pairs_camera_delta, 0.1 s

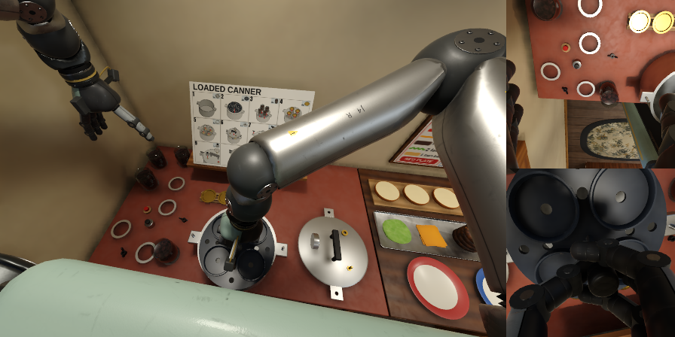R -39 183 512, -13 57 81, -97 -22 0, 6, tips 0 -5 143, 23 -6 134, 0 18 145, -23 -6 134. L -353 -96 528, 0 60 80, 99 13 -10, 126, tips 0 76 145, 23 -74 147, 0 -74 147, -23 -74 147. Base. Camera 1588, 0 -60 -80

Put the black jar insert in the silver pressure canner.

R: position x=+0 y=-5 z=+8 rotation rx=-0.1 ry=+0.6 rz=+0.8 grip=-6 thumb thumb_x=+0 thumb_y=+10 thumb_z=-5 index index_x=+0 index_y=+0 index_z=+0 middle middle_x=+0 middle_y=-11 middle_z=-4 ring ring_x=+0 ring_y=+0 ring_z=+0 | L: position x=+1 y=+0 z=+0 | base forward=+0 left=+0 turn_left=+0.0
